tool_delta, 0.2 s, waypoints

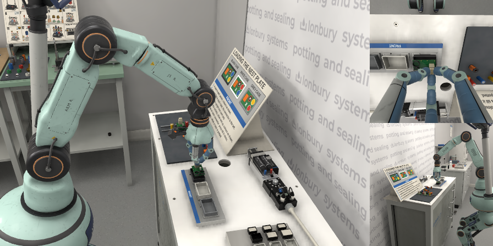R 44 768 983, -1 100 1, 32 0 95, 5, tips 0 -11 146, 11 7 147, -6 4 146. Base. Camera 845, 0 53 85, 100 0 0

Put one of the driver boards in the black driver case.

R500499506500499500495t500506497i494495496m504498498 B500500500
